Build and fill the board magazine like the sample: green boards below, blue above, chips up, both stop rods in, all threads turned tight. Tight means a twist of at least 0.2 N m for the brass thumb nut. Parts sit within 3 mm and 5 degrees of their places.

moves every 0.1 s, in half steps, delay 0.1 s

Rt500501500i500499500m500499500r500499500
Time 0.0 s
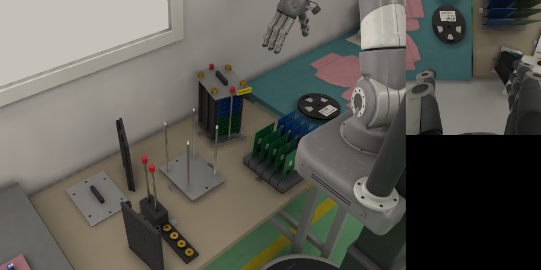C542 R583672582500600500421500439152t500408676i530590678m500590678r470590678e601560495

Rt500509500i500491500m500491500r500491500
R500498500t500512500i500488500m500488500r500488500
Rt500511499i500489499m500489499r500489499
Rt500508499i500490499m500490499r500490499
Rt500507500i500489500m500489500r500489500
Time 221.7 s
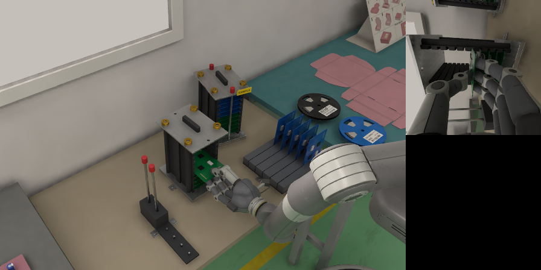C542 R516739470436508576506600494000t500489676i530510678m500510678r470509678e572642382

Rt500496500i500504500m500504500r500504500
Rt500492500i500507500m500507500r500508500
hold
Rm500505500
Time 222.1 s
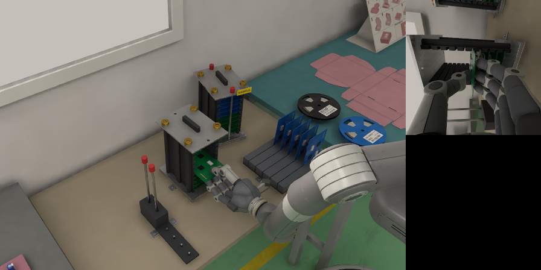C542 R516739470436508576506600494007t500484676i530515678m500514678r470514678e572642382

hold
hold
Rt500499500
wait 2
R509500489
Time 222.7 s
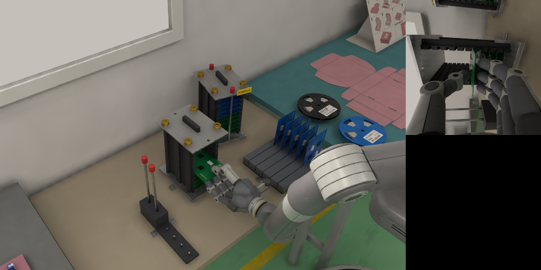C542 R516739470436508576506600494017t500479676i530519678m500519678r470519678e572642382

R518498478
R522496474
R520492477
R511484485
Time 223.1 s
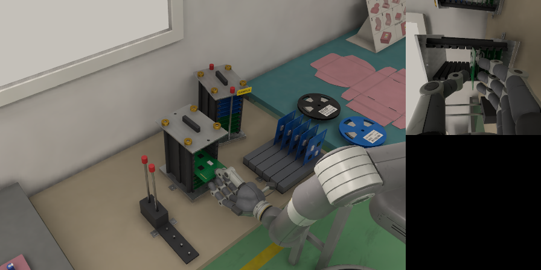C542 R519739466436509576506600494017t500479676i530519678m500519678r470519678e573641379

R500476496
R490482508
R484492519
R477498528
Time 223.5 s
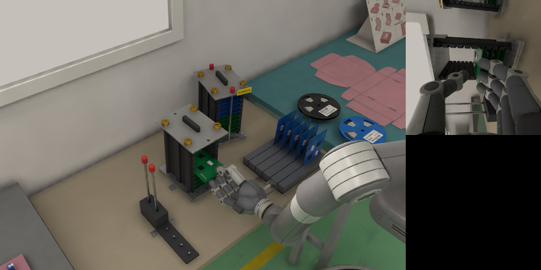C542 R519735466436508576506600494017t500479676i530519678m500519678r470519678e575637378

R474500533
R474500533e486504529
R477500528
R483500520
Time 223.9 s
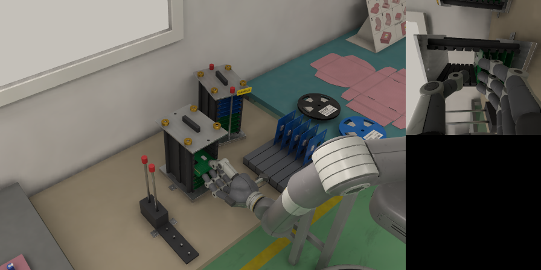C542 R513735472436508576506600494017t500479676i530519678m500519678r470519678e572638383

R490500513
R493498508
hold
R499500502
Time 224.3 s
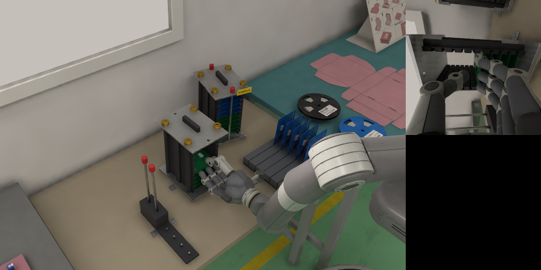C542 R511735475436508576506600494017t500479676i530519678m500519678r470519678e571638386

hold
hold
hold
R509496489
R523494476
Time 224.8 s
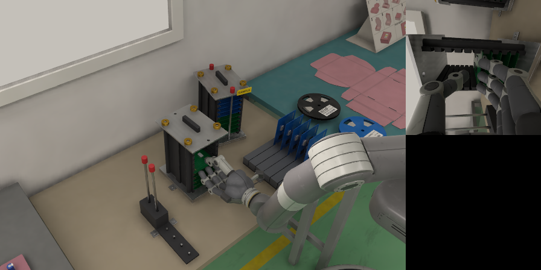C542 R511735475436508576506600494017t500479676i530519678m500519678r470519678e571639386

R538492467496506502500
R553488468490516508500t500503500i500498500m500497500r500497500
R562480490479530516500t500505498m500497499r500498499
R568476514469544521500t500503500i500498500m500497500r500498500
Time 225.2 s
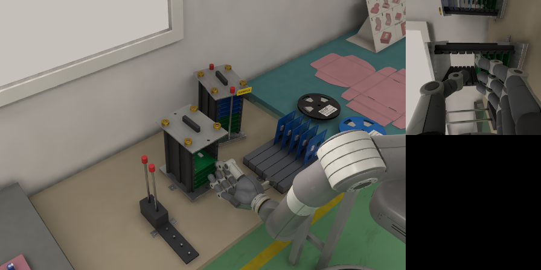C542 R521733469442510581501599488014t500480676i530518678m500518678r470518678e574634382

R571474530464554525500t500505498i500497499m500497499r500497499
R570472534462558529500t500500501i500499500m500499500r500499500
R570472534462558529500t500504499i500497500m500498500r500498500
R571474537463558527500t500498501i500501501m500501501r500502501
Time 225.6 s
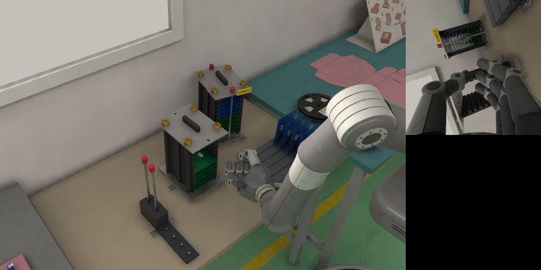C542 R537727475473525593473591467009t500483675i530516678m500515677r470516677e577617394

R570474539465560528500r500501501
R570476539467562529500i500501500
R570478539468562527500
R570478539469562528500
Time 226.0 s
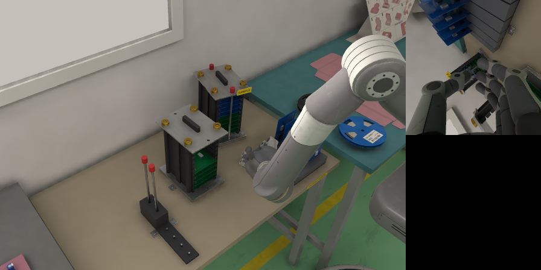C542 R553722482506547588439572466010t500482675i530516678m500516678r470517678e585600412

R568480538471562529500
R568480538471562529500
R570482539472562532500
R571484541474562533500
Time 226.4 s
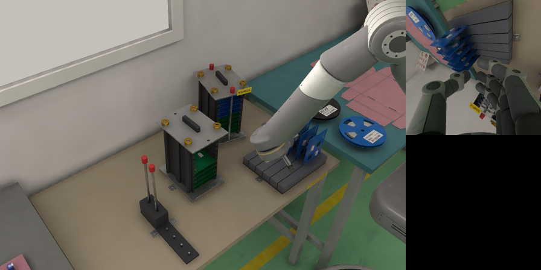C542 R568718490529568568414550487010t500482675i530516678m500516678r470517678e597589428

R569486540474562533500
R568486538474562533500
R570488539475560534500
R570490539478558538500
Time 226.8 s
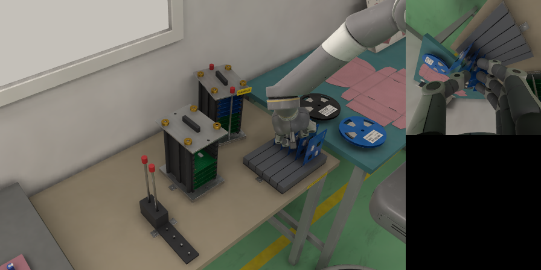C542 R584716497534586537406527522010t500482675i530516678m500516678r470517678e613580440

R569492536477558540500
R568492535479558541500
R566496534480554539500
R563500530482550536500
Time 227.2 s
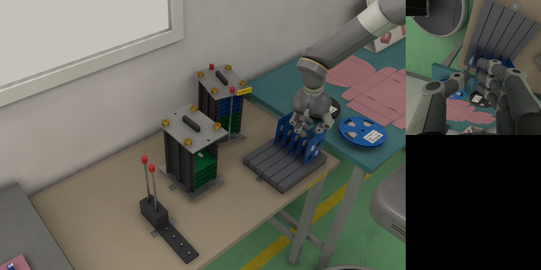C542 R599715505516598511419507559010t500482675i530516678m500516678r470517678e630574447

R547508523487538527500
R527518513493522517500
R511520504496510507500
R502516501
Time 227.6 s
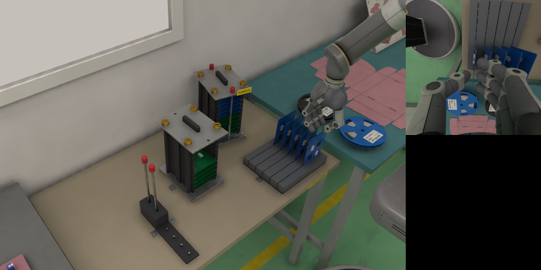C542 R607717509500600500435500576010t500482675i530516678m500516678r470517678e639573451

R500508500
hold
hold
R497512501
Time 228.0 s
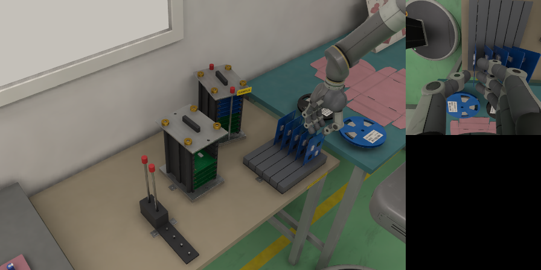C542 R607719509500600500436500577010t500482675i530516678m500516678r470517678e639574453

R494524503
R494526503
R497524501
R501520498502500501500
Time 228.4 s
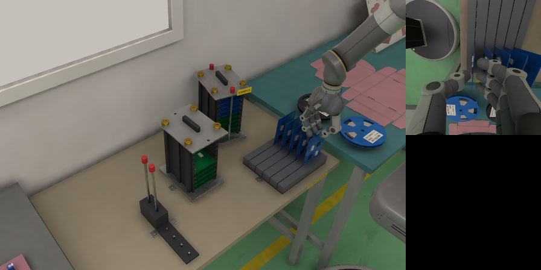C542 R606723509500600500436500577010t500482675i530516678m500516678r470517678e637576456

R501516498
R500510500
R500506500
hold
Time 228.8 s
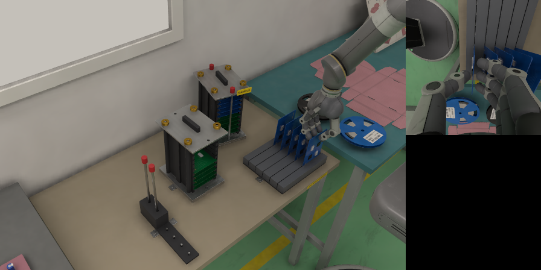C542 R606726509499600501436499577010t500482675i530516678m500516678r470516678e635577458

R500506500
Rt500504500i500496500m500495500r500495500
hold
Ri500496500m500495500r500495500
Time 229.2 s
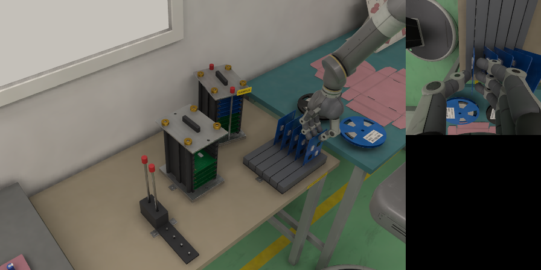C542 R606726509499600501436498577007t500483675i530514678m500513678r470514678e636577458

Rt500504500i500496500m500495500r500495500
Rt500504501i500496501m500495500r500495500
hold
Rt500506497i500498499m500496498r500497498
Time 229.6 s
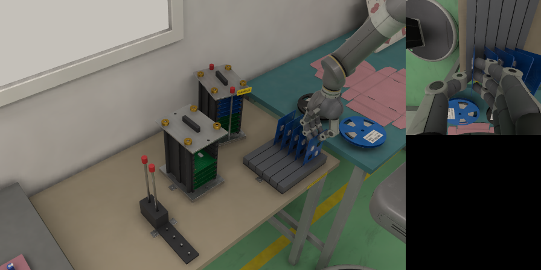C542 R606727509500600501436499577000t500487676i530509678m500509679r470509679e635577459

Rt500515492i500494496m500492496r500493496
Rt500521487i500490494m500489494r500489494
Rt500520489
Rt500520490i500490496m500488495r500488496
hold
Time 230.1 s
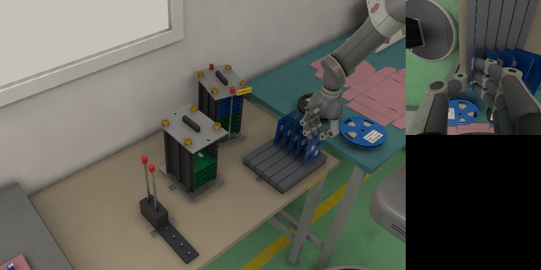C542 R606727509500600501436499576000t500489675i530508677m500508678r470508677e635577459

Rt500520490r500488495
hold
hold
R500486500
R501472498
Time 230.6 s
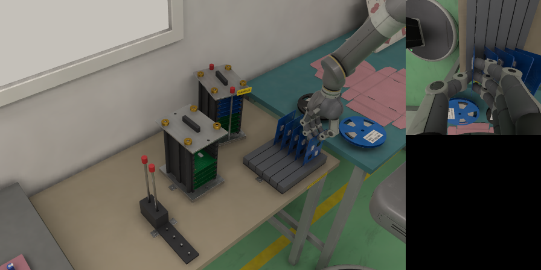C542 R606727509500600500436499576000t500488675i530508677m500508678r470507678e635577459

R498458492502496497500
R492454482503488490500
R478464459508474479500e493486457
R466480439512462468500
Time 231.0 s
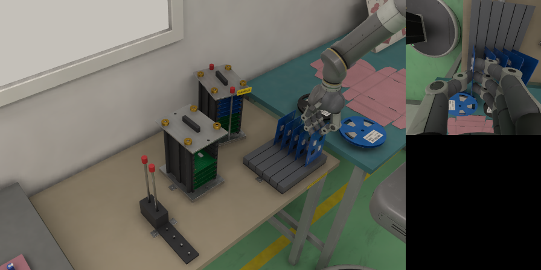C542 R605718506504600503430501572000t500488675i530508677m500507678r470507678e637574451

R461490428515454462500
R460494426518450462500
R458498425519448463500
R455502423519444463500
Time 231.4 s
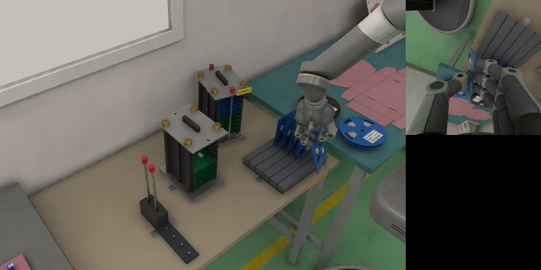C542 R597715491527594521412516544000t500489675i530508677m500507678r470507678e630573442

R451504425520442461500
R450506427524442463500
R450510431524440467500
R450512436524440467500
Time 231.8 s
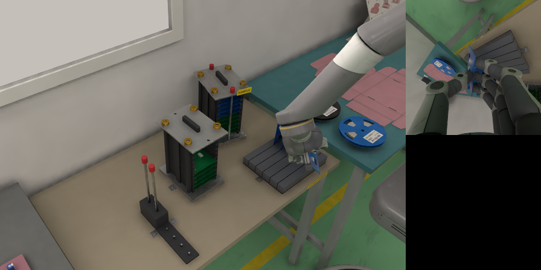C542 R586716475536579550407537507000t500489675i530508677m500508678r470507678e616577433

R447512439525440468500
R447516444527440469500
R448518446527440469500
R448520451529440471500
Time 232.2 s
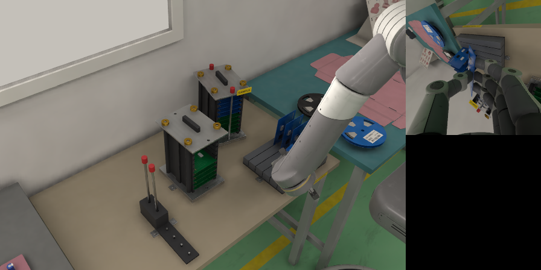C542 R574719463522559578424560477000t500489675i530508677m500508678r470507678e600586420

R446522454531440472500
R445524459532440473500
R444526465532440473500
R442526468535442472500
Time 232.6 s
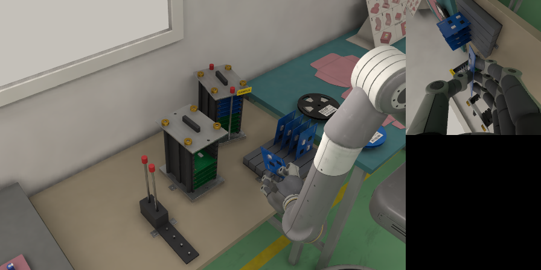C542 R561723453493536593454581465000t500489675i530508677m500508678r470507678e588600401

R442528473537442473500
R440530476537442473500
R439532481537444473500
R442530485538448474500
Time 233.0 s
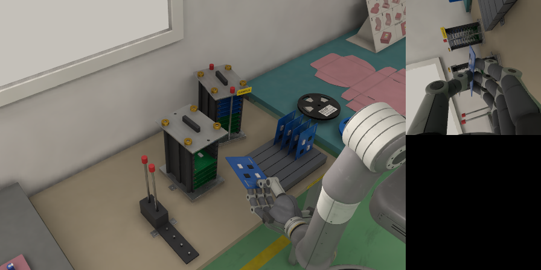C542 R547729447458516589487596476000t500489675i530508677m500508678r470507678e582617381

R450524494531458479500
R461516507519472488500
R474510517508486493500
R484504519
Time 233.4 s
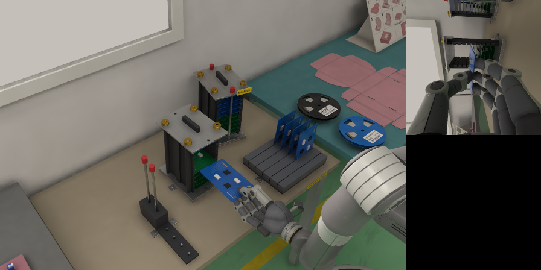C542 R536734445436507577504600494000t500489675i530508677m500508678r470507678e582632369

R493500512
hold
hold
hold
hold
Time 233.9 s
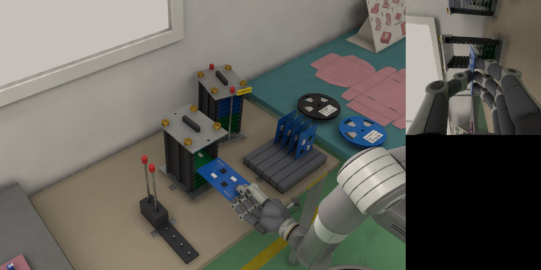C542 R534734447436507576505600495000t500489675i530508677m500508678r470507678e581634369

R500500507499500497500
R499500513499500495500
R496500514
R494500510499500497500
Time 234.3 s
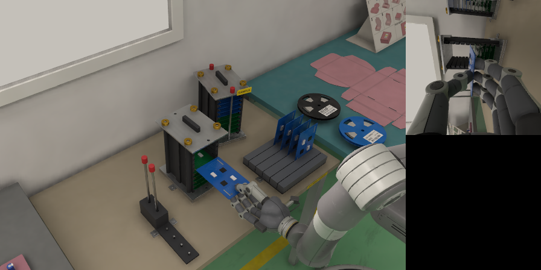C542 R534734449436509576507600494000t500489675i530508677m500508678r470507678e581633371

R492500509
R494500510
R495500509r500490496
R494500506
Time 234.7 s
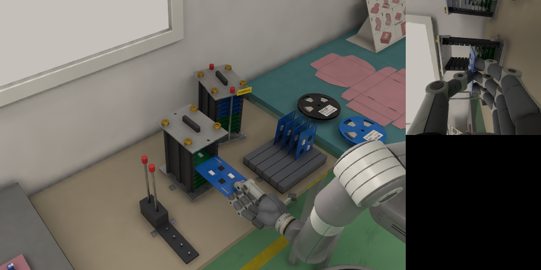C542 R532734451436510576508599494000t500489675i530508677m500508678r470507678e580632372

R495500504
hold
hold
hold
R493498508
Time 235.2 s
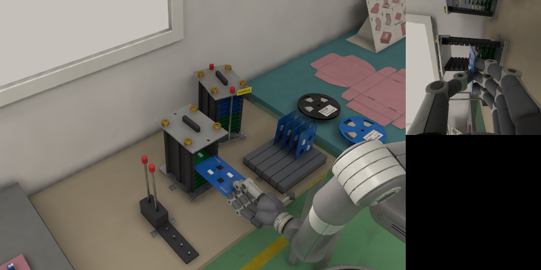C542 R532734452436510576508599494000t500489675i530508677m500508678r470507678e579632373

R484498519
R474500533
R466500543e481506533
R459500550
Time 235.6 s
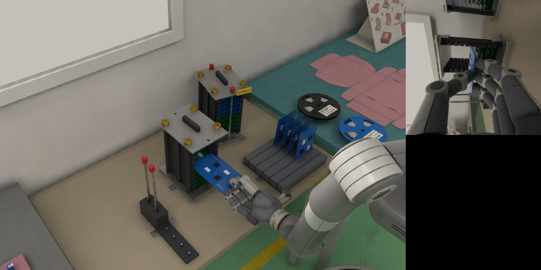C542 R528734456436510576508599494000t500489675i530508677m500508678r470507678e578633375

R456498555
R460498548
R469500537
R481500524
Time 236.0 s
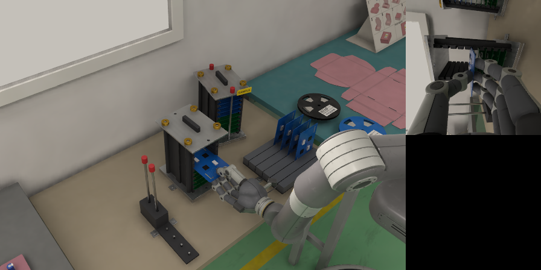C542 R519734467436510576508599494000t500489675i530508677m500508678r470507678e573634383

R490500513t500516492i500492496m500491496r500492496
R496498507t500505498i500497499m500497499r500497499
Rt500499500i500501500m500501500r500501500
Rt500498500i500502500m500502500r500502500
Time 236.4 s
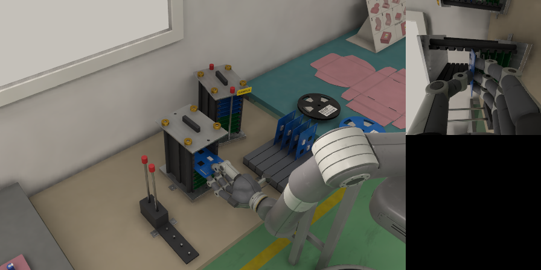C542 R516734470436510576508599494000t500488675i530509678m500508678r470507678e572635386

Rt500497500i500503500m500503500r500503500
Rt500496500i500504500m500504500r500504500
Rt500492500i500508500m500509500r500510500
Rt500494500
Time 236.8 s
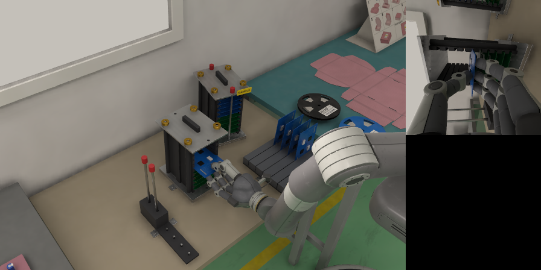C542 R516734471436510576508599494003t500485675i530512678m500511678r470511678e572635386

Rr500506500
hold
hold
R500500500
hold
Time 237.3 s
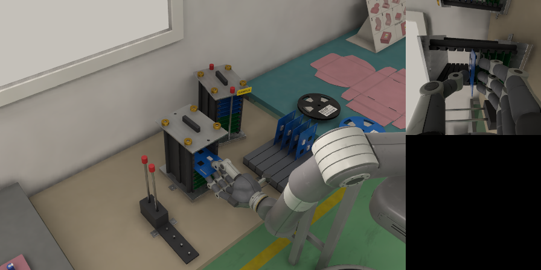C542 R516734470436510576508599494016t500479675i530519678m500519678r470519678e572635386

hold
R509500489
R517500480
R522496474
R520490477
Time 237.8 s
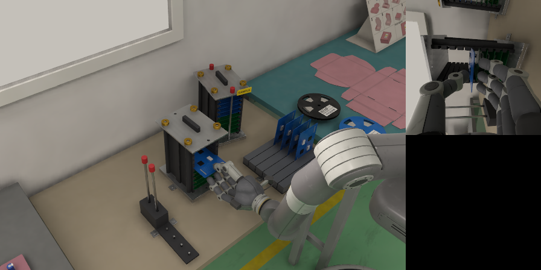C542 R518734467436510576508599494016t500479675i530519678m500519678r470519678e573634384

R512482484
R500476493
R490482508
R483490520
